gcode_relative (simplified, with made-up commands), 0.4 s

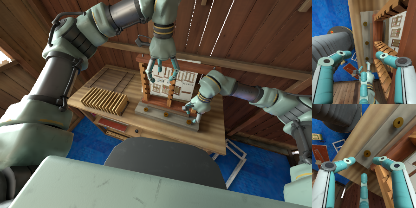R 432 -150 166, 0 0 -100, 100 1 0, 49, tips 0 -33 147, 28 16 147, -28 16 146. L 461 48 392, 1 0 -100, 96 28 1, 67, tips 0 40 147, 37 -21 147, -36 -21 147. Base. Camera 100 11 667, 60 10 -80, 16 -99 0

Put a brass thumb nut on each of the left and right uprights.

T1 G91 G1 X10.5 Y1.6 Z-51.3 A-0.1 B0.3 C0.0 S49.1
T2 G91 G1 X10.8 Y34.4 Z-87.6 A-0.3 B0.4 C18.0 S40.9
T2 M100 (thumb) 0.0 -3.1 -0.2
T2 M100 (index) -4.6 2.5 -0.1
T2 M100 (middle) 2.8 2.4 -0.1
